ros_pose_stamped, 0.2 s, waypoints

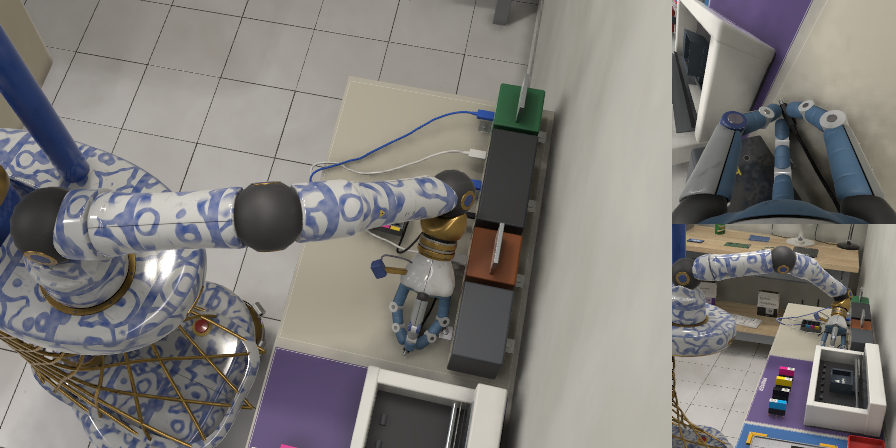R 586 123 16, 8 -77 -63, -8 62 -78, 10, tips 0 -12 147, 13 5 147, -13 4 147. Base. Camera 679 -269 1303, -21 37 -90, 91 41 -4
pose: {position: {x: 0.5856, y: 0.1226, z: 0.0158}, orientation: {x: -0.054, y: 0.901, z: -0.430, w: 0.020}}
gripper: {position: 0.0100}
thumb: {thumb_x: 0.0000, thumb_y: -0.0120, thumb_z: 0.1470}
index: {index_x: 0.0126, index_y: 0.0047, index_z: 0.1467}
middle: {middle_x: -0.0127, middle_y: 0.0044, middle_z: 0.1466}
base: {forward: 0.0000, left: 0.0000, turn_left: 0.000}

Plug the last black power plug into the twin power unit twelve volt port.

pose: {position: {x: 0.5857, y: 0.1227, z: 0.0135}, orientation: {x: -0.054, y: 0.901, z: -0.429, w: 0.020}}
gripper: {position: 0.0000}
thumb: {thumb_x: 0.0000, thumb_y: -0.0068, thumb_z: 0.1429}
index: {index_x: 0.0032, index_y: 0.0018, index_z: 0.1412}
middle: {middle_x: -0.0032, middle_y: 0.0016, middle_z: 0.1410}
base: {forward: 0.0002, left: 0.0001, turn_left: -0.001}
